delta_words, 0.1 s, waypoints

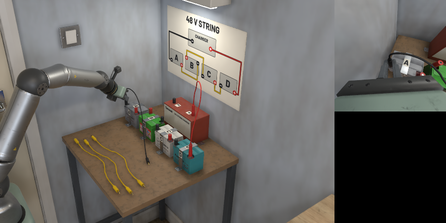R -204 798 1554, 37 69 62, 86 0 -51, 11. Camera 1722, 0 49 87, 100 1 0

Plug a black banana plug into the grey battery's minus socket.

R up 2 tipaway 0 open 13
